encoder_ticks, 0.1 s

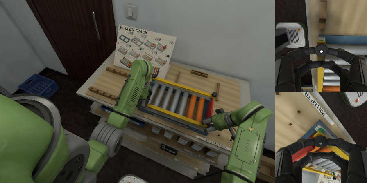R joints 6 -31 91 46 158 114 1, 517 -175 979, 23 25 -94, -74 67 0, 22, tips 19 -19 131, 18 19 130, -18 5 130, -18 -5 130. L joints -1 -11 66 58 124 149 -58, 502 171 973, 0 -8 -100, 100 0 0, 22, tips 18 19 130, 18 -19 130, -18 -6 129, -18 4 129. Torso joints 783. Base. Head 24 52. Camera 103 30 1623, 56 25 -79, 41 -91 0
2117,1690,3080,2572,3851,3343,2063,22,19,-19,131,18,19,130,-18,5,130,-18,-5,130,2040,1920,2803,2711,3461,3744,1388,22,18,19,130,18,-19,130,-18,-6,129,-18,4,129,783,0,0,2048,2322,2639

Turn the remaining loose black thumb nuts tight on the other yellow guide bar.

2098,1663,3062,2632,3828,3304,2253,7,19,-2,121,18,-6,116,-18,-17,114,-18,16,113,2042,1902,2838,2679,3471,3736,1256,8,18,2,121,18,5,116,-18,15,114,-18,-16,114,783,0,0,2048,2322,2639
